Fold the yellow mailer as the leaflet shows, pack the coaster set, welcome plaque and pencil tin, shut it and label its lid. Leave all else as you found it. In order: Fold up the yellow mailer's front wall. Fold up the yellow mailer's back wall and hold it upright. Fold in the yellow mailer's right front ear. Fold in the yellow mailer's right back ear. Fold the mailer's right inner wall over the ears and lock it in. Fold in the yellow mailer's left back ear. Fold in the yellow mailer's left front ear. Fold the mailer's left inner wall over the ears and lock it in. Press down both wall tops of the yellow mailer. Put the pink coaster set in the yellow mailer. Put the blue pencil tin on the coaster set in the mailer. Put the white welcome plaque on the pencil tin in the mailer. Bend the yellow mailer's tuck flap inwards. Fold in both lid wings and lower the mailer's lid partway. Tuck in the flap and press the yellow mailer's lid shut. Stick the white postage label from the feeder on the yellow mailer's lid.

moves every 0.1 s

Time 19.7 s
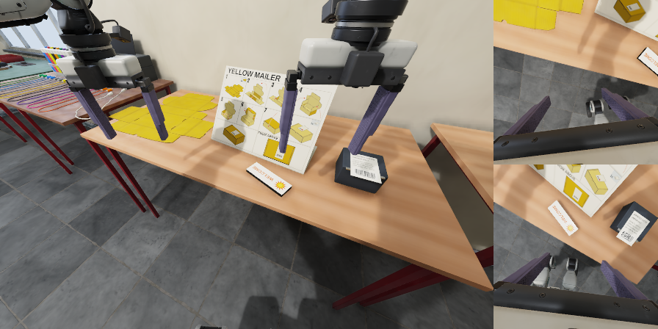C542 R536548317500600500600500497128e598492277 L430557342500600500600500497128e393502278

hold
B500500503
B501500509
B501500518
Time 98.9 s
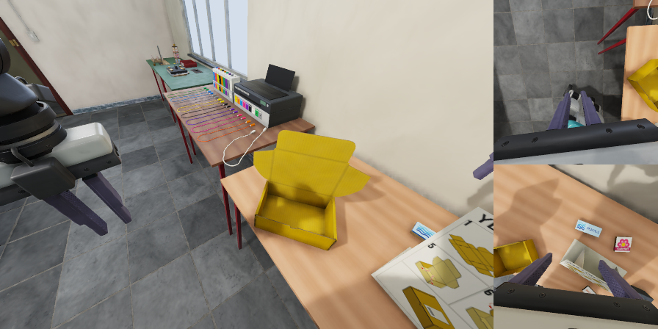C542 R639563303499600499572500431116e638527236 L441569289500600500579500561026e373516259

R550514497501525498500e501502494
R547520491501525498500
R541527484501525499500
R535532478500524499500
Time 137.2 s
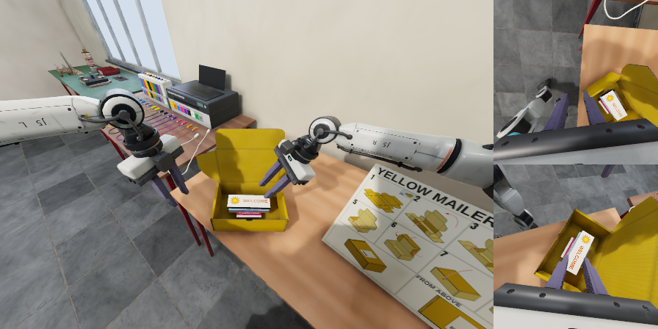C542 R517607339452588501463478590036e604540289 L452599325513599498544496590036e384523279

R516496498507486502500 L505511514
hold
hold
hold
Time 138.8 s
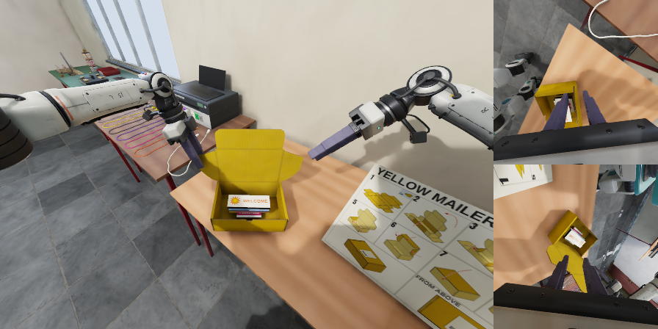C542 R549573347430572502442446439036e620541275 L462598362528596497500503600036e408528297

R500476538530470506500 L536510500500500496500e514505506
R498486544528473505500 L534508500500499495500e512506505
R495492545528478503500 L528506500500500495500
R492495545528482502500 L521504499500500496500
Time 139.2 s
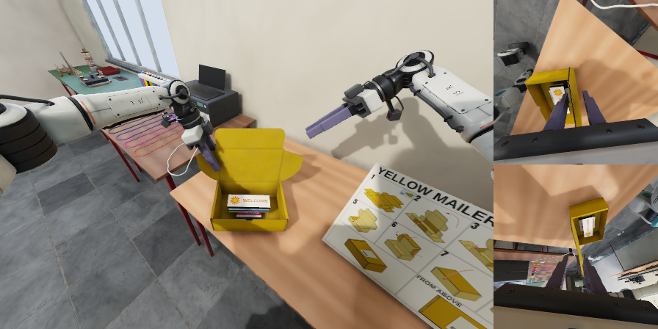C542 R547566365424565503477477405036e605539288 L476601362534594497500504600036e414530300

R485498541526487501500 L513502500501500497464
R471500536524491501500 L506501500
R460502527518495500500
R452503514508497500500
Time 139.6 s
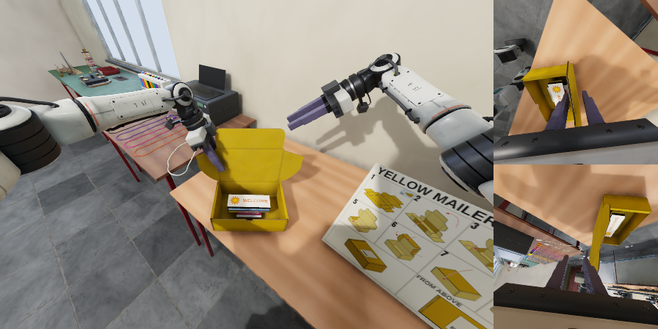C542 R536566378422562511489505401036e590537296 L479601362536593498500503600033e415531300

R450504504502497500500
R450504500500498500500
R452503498498499501500
R453503496498498501500
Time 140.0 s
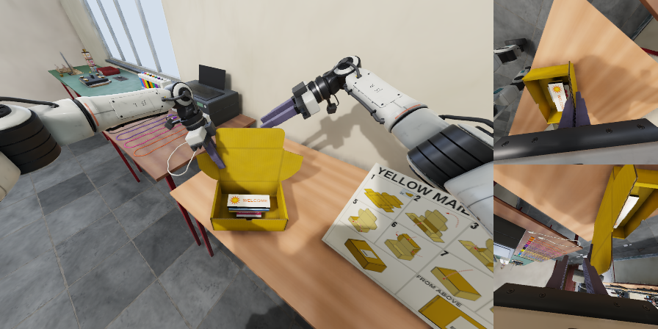C542 R511568378421561508494505400036e580538299 L478601362536593497500503600003e415531300

R454503495499498500500
R455502493499499500500
R461501493499499500500
R471501495
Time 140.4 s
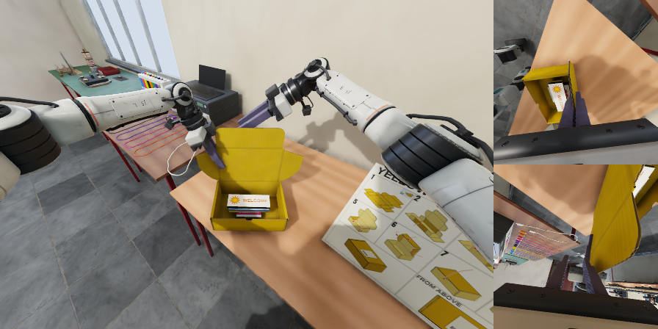C542 R494568375421561505496503400036e570538301 L478601362536593498500503600003e415531300

R483500498
R493500499
hold
hold
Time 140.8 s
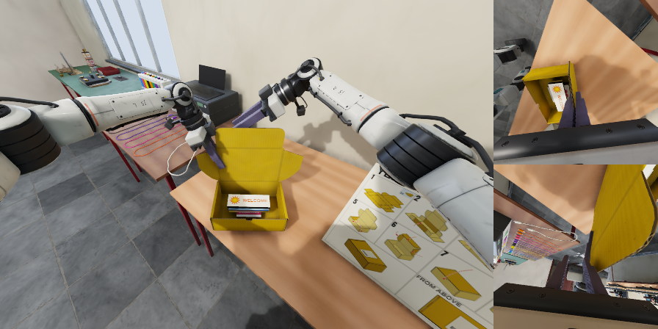C542 R489568374421561505496503400036e568538301 L478601362536593498500503600003e415531300

R501500493499498500500
R501499485497496500500
R500496479499498500500
R499493474
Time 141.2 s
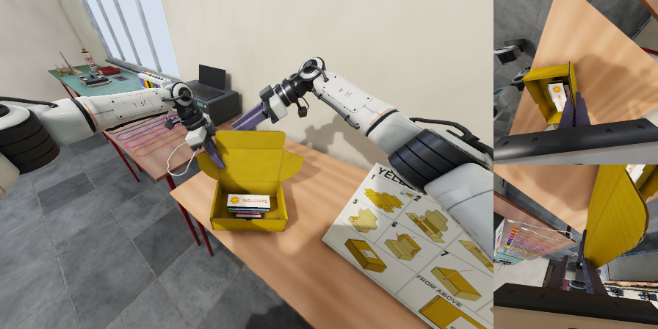C542 R490568369421562502499502400036e574540300 L479601362536593498501502600003e415531300

R500495470502500500500e538506491 L500501500499499500500
R499499468502500500500
R498505468501500501500
R498513470501500501500
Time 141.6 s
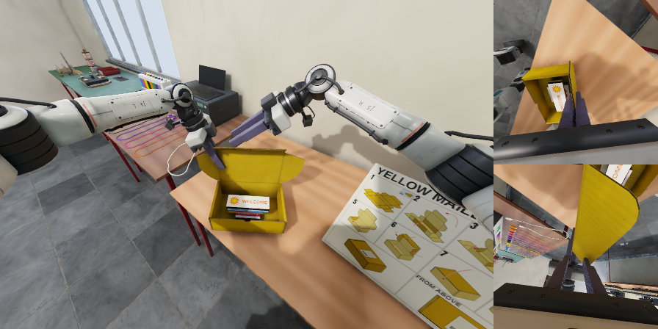C542 R490569356421561507496507400035e589544296 L479601362536593498502501600003e414531300

R499520475501500500500
R499525480501500500500
R499528485501500500500
R500529489502500499500
